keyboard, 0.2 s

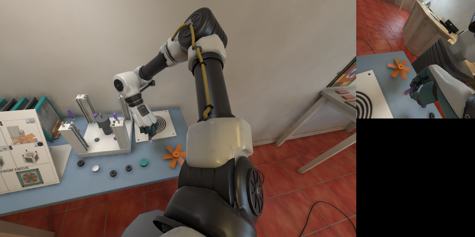R -82 473 388, 0 100 0, 71 0 -70, 7, tips 15 34 124, 24 54 126, 6 58 125, -10 42 57, -22 42 51. Base. Head -64 42. Camera 610, 6 70 71, 100 -9 0

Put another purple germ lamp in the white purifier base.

> a28 r27 w19 e8 x7 thumb 1 3 -1 index 0 -1 0 middle 0 -2 -1
